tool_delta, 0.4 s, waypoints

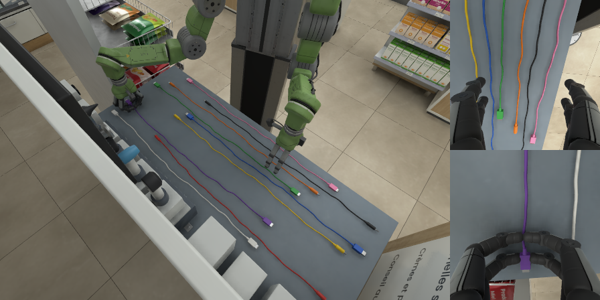R -411 825 726, 0 100 -1, -73 -1 -69, 0, tips 18 -9 130, 18 5 130, -18 14 129, -18 -14 129. L 214 753 444, 0 100 0, 62 0 78, 126, tips 18 74 147, 18 -74 147, -18 -74 147, -18 74 147. Base. Camera 821, 0 85 52, 100 -1 0

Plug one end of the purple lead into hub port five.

R504499470500499497500t500519485i500472475m500473480r500528479 L500500500i500500500 B500500500
